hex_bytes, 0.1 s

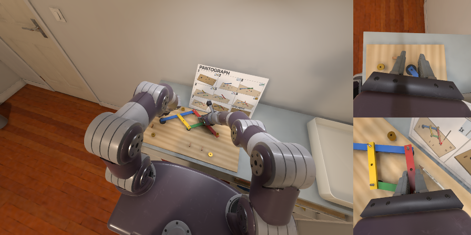R 163 797 510, -35 79 51, 82 0 57, 19. L -129 718 507, -52 79 32, 49 -2 87, 35. Base. Head 19 57. Camera 840, 0 84 54, 100 0 0

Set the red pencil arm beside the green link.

84F80179D800800800A327C883D7F68367DC67A99D800800800800800
